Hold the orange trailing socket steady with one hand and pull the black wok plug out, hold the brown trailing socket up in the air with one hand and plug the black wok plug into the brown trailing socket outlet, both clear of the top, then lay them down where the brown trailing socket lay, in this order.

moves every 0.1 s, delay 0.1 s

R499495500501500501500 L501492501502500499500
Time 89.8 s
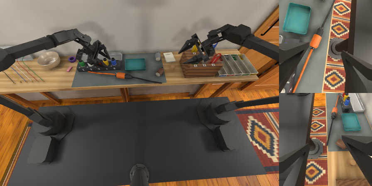C560 R558613364426567495480486597066 L457623367558582499503497400066

R495497502501501500500 L501497501
R487501505500502500500 L502504501502501500500
R474506508500504498500 L503509503503502500500
R460512511499506497500 L504513504505504501500
R448515512499508496500 L504516506507505501500
R439519512498509496500 L505516507508506501500
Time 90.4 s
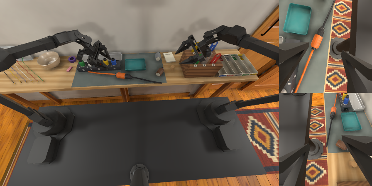C560 R553615365428569496484488598066 L457625368558582500501499400066

R434520511498510496500 L505516508509506501500
R431521511498510496500 L506516508509505501500
R430520510499510496500 L507516508509505500500
R430520510499510496500 L507516508509505500500
R429520511499510496500 L507516508509506500500
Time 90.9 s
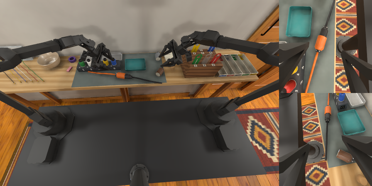C560 R529625369433574502497494600066 L459631371557582505494511401066

R429520511499510495500 L507516508509506500500
R429520511498510495500 L506516508509506500500
R429520510498509495500 L506515508509505500500
R432521510499509496500 L507518508509505500500
R437524509500508497493 L509522507508504500497
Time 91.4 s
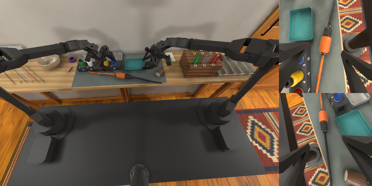C560 R504635373440580508512499599066 L461637374557582510485522404066

R447528508500506499500 L511528507506503500500
R458531506 L513534506504502500500
R470529505501501501500 L513535505
R478522504 L511531503
R485512503 L508521501
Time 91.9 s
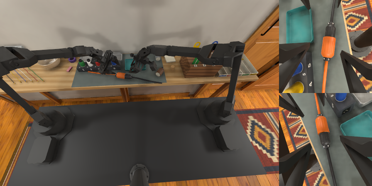C560 R486648376444582511520500598059 L465648377557581514481530407063

L505511500
R493496502
hold
hold
R494495500501500502500 L502502499501499498500
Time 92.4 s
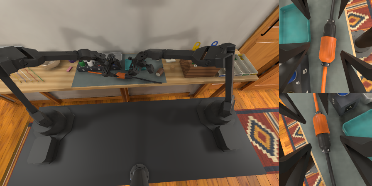C560 R484654376445583511520500598059 L467654378557581514481530406063

R493501498501500502496 L504506499501497497497
R490509497 L506512498501495495500
R486516496501501502493 L509519499500493494495
R484522496 L511521501500493494500
R484523498501500502500 L513521505501494495500
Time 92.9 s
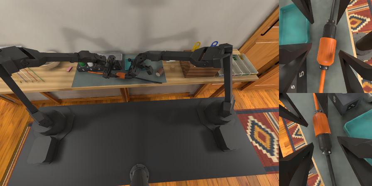C560 R482658376445583511520500598049 L468657378560578517486531406056

R485518500 L512516506
R487511502 L510513505
R489503502
L506501504
hold
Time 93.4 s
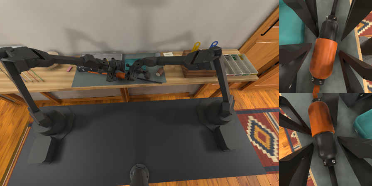C560 R479668375445583511520500598049 L471665378561577520491531405056

R494491502502499502489 L505495504502500499489
R494490502
hold
hold
R494491501501500502462 L504494503502500499460
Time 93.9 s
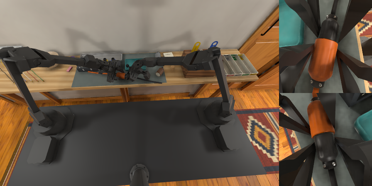C560 R479668375445583511520500598038 L471665379561577520492531405045

L504494503502500499460
L504495502502500499490
L504495502502500499490
L504495502501501499490
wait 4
R500483500502500503500 L502495503501499499500
R505476501 L500496505501498499500
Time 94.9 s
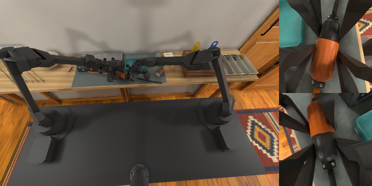C560 R479668375445583511520500598033 L471665379561576520492532406040

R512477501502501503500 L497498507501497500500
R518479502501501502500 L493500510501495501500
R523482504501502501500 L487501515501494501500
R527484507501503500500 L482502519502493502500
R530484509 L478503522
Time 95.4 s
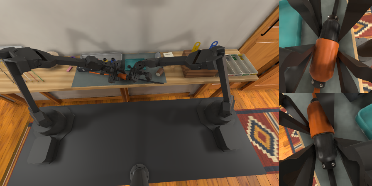C560 R482668372445583511520501598033 L474665377562576519492531405040

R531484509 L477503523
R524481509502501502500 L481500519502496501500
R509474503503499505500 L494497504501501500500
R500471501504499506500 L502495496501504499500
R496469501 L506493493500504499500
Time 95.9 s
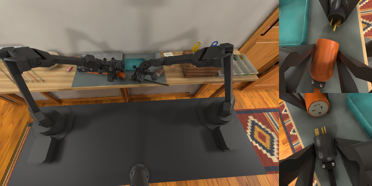C560 R491669373447584511521501598033 L471665380561576522495532405040

R494469502504500506500 L507493493500504499500
R494470502
hold
hold
R494481502502497503500 L506493495501503499515
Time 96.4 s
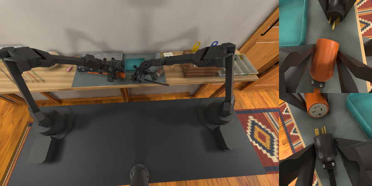C560 R491668373446583511521500598033 L471665380561576521493532405040

R494488502501494501500 L506492495
R494490503500491500500 L505488497502502498500
R495493505500490500500 L502483500
R496497506500492500500 L498474499503500498500
R497497506501494500516 L494463497
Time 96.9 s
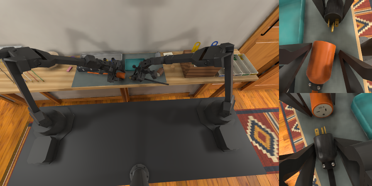C560 R490668372447584506511500599033 L472665378561577520491531405055

R496496505501497501500 L491444498504500497500
R497492505 L490431500503502496505
R499480504502500503500 L493434504501504497500
R502465503 L499444508497507499500
R507450502503500504500 L507452513495510499500
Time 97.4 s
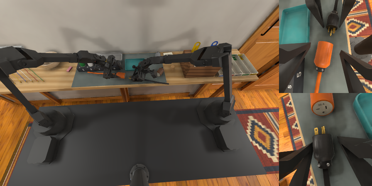C560 R491669373448585504508501600049 L469652376562577516490528405060

R511435503503499503503 L513456516493512499500
R514428505504496501500 L516462517492513500500
R518433507505492496506 L517468516491513501503
R522454508504486489500 L517468516491513502500
R526474509504481483503 L517467516491513502500
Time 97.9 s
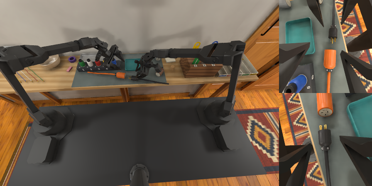C560 R498655373454589500500500600058 L474638381562579495473515405063

R530485508504478479500 L516467516491513502500
R531491508505476477500 L515469515491513502500
R531494507507476476500 L513473512493511502500
R531492508509476476500 L509478509495508501500
R531484507511476478500 L506484506498505500500
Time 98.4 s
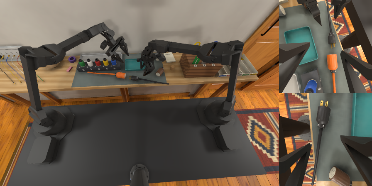C560 R509653374481598495472499596061 L479630385557579476459503409063

R532478507513476479500
R532478507515476480500
R531478507516476481500
R530478508518476483500
R529477508519476484500
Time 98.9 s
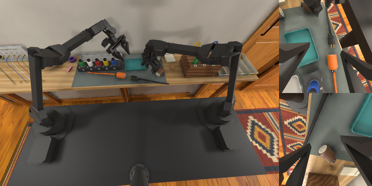C560 R522652377512599509442500582061 L480628386555579473456500410063

R528478509520476486500
R525478509520477487500
R520479507518480490500
R515480506514484494500
R508481504510490498500
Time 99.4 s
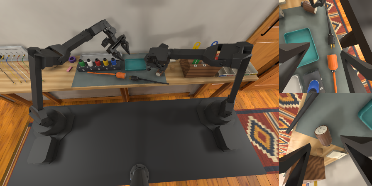C560 R533651379527590535421500561061 L480628386555579473456500410063

hold
hold
hold
R500497502502500501500
R502512503502500500500
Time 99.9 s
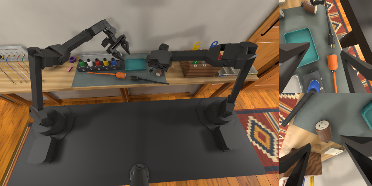C560 R535651380528587541417500556061 L480628386555579473456500410063

R505525505502501500500
R507536506501501499495
R508538508
R507534508
R506526507
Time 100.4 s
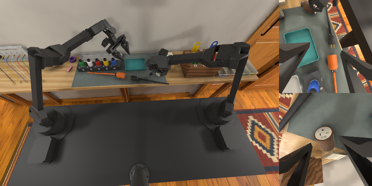C560 R537663382529586541418500557056 L480628386555579473456501410063

R504518506
hold
hold
hold
R501499502501500500489
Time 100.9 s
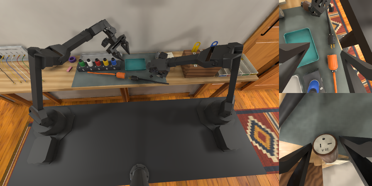C560 R538667383529586541418501557056 L480628386555579473456501410063

hold
hold
hold
R500498502501500501460
R500498502501500501460
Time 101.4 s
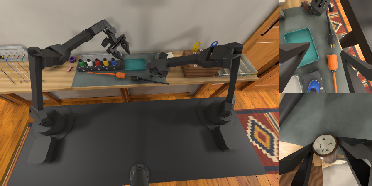C560 R538668383529586541418501557040 L480628386555579473456501410063

R500498502501500501490
R500498502500500501490
R500498502500500501490
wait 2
R497481503502500503500
R494464505503500505500
R491450504503498505500
R488439504504496506500
R484441504504490506500
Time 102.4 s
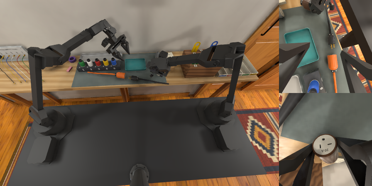C560 R538664383529586541417501556040 L480628386555579473456501410063

R482451502504485505500
R479461500504480504500
R477469499504477504500
R476473498504474504500
R476475498503473503500
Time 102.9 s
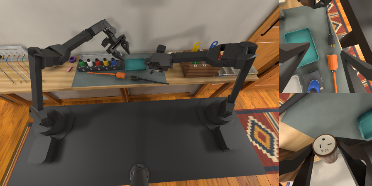C560 R532654382519586547407500537040 L480628386555579473456501410063

R475475498503474504500
R475474498503474504500
R475474498503474505500
R475473497503474505500
R476473498503474505500
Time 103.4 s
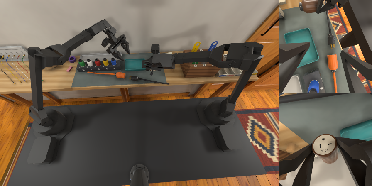C560 R524652381502586551400501502040 L480628386555579473456501410063

R476472499504475505500
R475469501504475506500
R473466503505475506500
R473465503505475506500
R473466503504475506500
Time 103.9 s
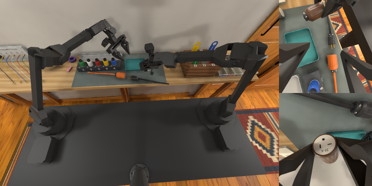C560 R516649380484586549405501468040 L480628386555579473456501410063

R473475502503476505500
R474484501502476504500
R473486502502476503500
R472486502501476503500
R472486503501476502500
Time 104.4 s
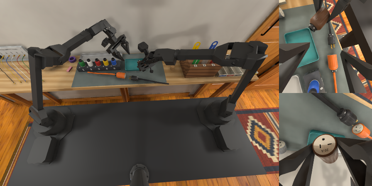C560 R506647379467586540424501435040 L480628386555579473456501410063

R471484503500476502500
R470483503500477502500
R471483503500478503500
R476484503500483503500
R481485504501487503500
